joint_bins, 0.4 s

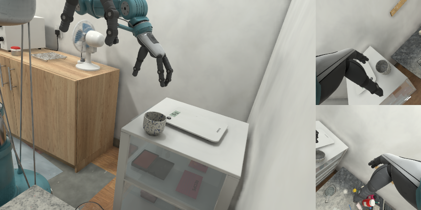R joints 51 10 -48 84 16 -86 45, 563 -67 1114, 0 0 -100, 100 0 0, 96, tips 15 -12 123, 21 106 124, 4 106 125. L joints 34 16 -26 71 18 -60 14, 577 206 972, -1 0 -100, -99 11 1, 96, tips 15 10 124, 21 -103 125, 4 -103 125. Torso joints 503. Camera 863 -399 1167, -34 86 -39, 89 42 16

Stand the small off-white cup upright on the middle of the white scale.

128 128 128 128 128 128 128 255 128 128 128 128 128 128 128 128 128 174 92 123 4 135 194 101 255 128 128 128 128 128 128 128 128 128 128
